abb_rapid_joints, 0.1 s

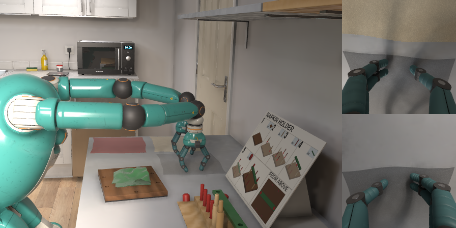R joints 113 33 -75 44 89 -88 -142, 675 -101 19, 0 -1 -100, -100 4 0, 46, tips 0 -32 145, 12 31 146, -12 31 147. L joints 119 30 -90 37 -77 83 30, 683 96 20, 0 1 -100, 100 -3 0, 45, tips 0 32 146, 12 -31 147, -12 -31 147. Torso joints 358. Base. Camera 310 -1509 559, 18 96 -22, 98 -18 3
T_ROB_R: MoveAbsJ [113.5,32.6,-74.7,44.0,88.9,-87.9,-141.7], vmax, fine, tool0;
T_ROB_R: g_MoveTo 45.8;
T_ROB_R: Set_thumb [0.0,-32.1,145.3];
T_ROB_R: Set_index [11.5,30.7,146.2];
T_ROB_R: Set_middle [-11.5,31.0,146.8];
T_ROB_L: MoveAbsJ [118.9,29.7,-89.8,37.1,-77.2,83.3,30.4], vmax, fine, tool0;
T_ROB_L: g_MoveTo 45.4;
T_ROB_L: Set_thumb [0.0,31.8,145.6];
T_ROB_L: Set_index [11.5,-30.8,146.8];
T_ROB_L: Set_middle [-11.5,-30.7,146.9];
Set_torso [357.8];
Set_base [0.0,0.0,0.0];

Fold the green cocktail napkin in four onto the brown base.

T_ROB_R: MoveAbsJ [114.2,32.7,-77.6,43.9,91.3,-86.6,-141.8], vmax, fine, tool0;
T_ROB_R: g_MoveTo 46.2;
T_ROB_R: Set_thumb [0.0,-32.3,145.0];
T_ROB_R: Set_index [11.5,31.0,146.3];
T_ROB_R: Set_middle [-11.5,31.1,146.1];
T_ROB_L: MoveAbsJ [118.7,29.1,-89.8,35.9,-77.3,83.2,29.8], vmax, fine, tool0;
T_ROB_L: g_MoveTo 46.0;
T_ROB_L: Set_thumb [0.0,32.1,145.7];
T_ROB_L: Set_index [11.5,-31.2,146.9];
T_ROB_L: Set_middle [-11.5,-31.1,146.9];
Set_torso [357.0];
Set_base [0.0,0.1,0.0];
